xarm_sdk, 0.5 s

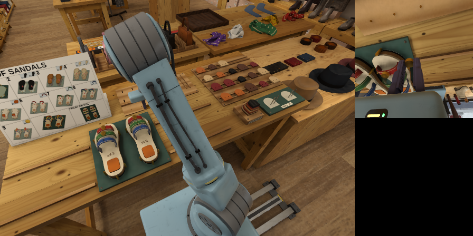R 556 31 72, 0 0 -100, 0 -100 0, 17. Base. Camera 10 151 626, 58 -28 -77, -43 -90 0
arm.set_servo_cartesian([555.8, 31.2, 71.8, -179.8, -0.1, 0.0])
arm.set_gripper_position(204)
base.move(0.0, 0.0, 0.0)

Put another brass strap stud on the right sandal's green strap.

arm.set_servo_cartesian([487.0, 96.1, 99.8, -179.8, 0.1, 0.0])
arm.set_gripper_position(0)
base.move(0.0, -0.1, 0.0)
